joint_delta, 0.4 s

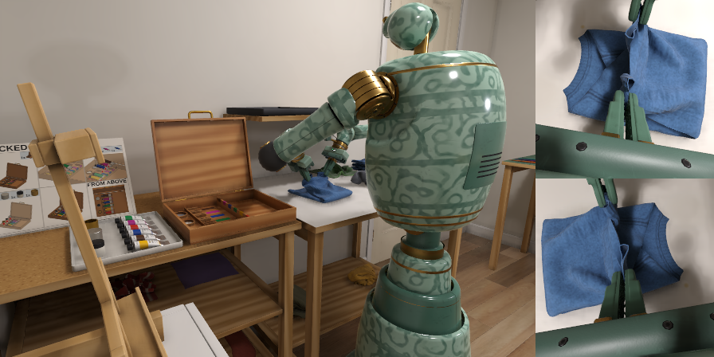R joints 72 36 -81 87 -103 65 -73, 519 -79 85, 3 58 -81, 99 9 11, 4. L joints 56 30 -61 94 92 -76 -15, 505 42 82, 13 -56 -82, -99 -9 -10, 5. Torso joints 332. Base. Camera -511 951 397, 80 -56 -23, -57 -82 0

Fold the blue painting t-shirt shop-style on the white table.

R518411489318548563395502 L533439503336575470422495 B500500500
